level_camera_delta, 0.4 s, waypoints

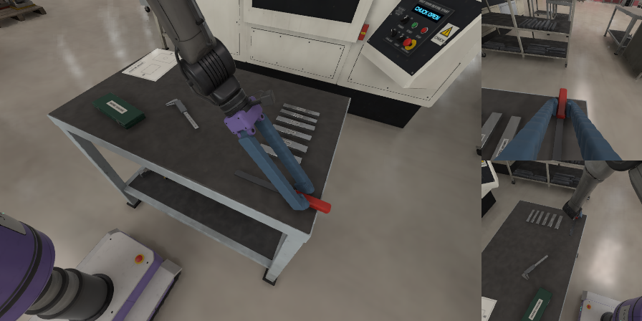R 173 527 293, 58 76 -29, -44 0 -90, 27. Camera 557, 0 79 62, 100 0 0

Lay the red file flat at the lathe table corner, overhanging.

R500493500501500501555
